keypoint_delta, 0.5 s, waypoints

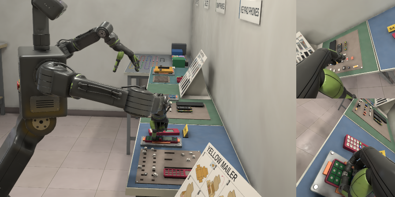R 41 604 1685, -5 100 1, 10 -1 99, 2, tips 18 34 106, 18 58 108, 7 44 64, -10 42 58, -22 41 53. L -101 361 2013, 0 100 0, -95 0 -31, 96, tips 15 12 123, 21 -106 124, 4 -106 125, -13 -107 122, -28 -104 102. Base. Camera 1505, 1 24 97, 100 -3 0

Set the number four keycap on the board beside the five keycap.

R499500500503501494504501504t500498500i499505500m500500506r500497503l500499504 L501500500499500500499500500 B500500500
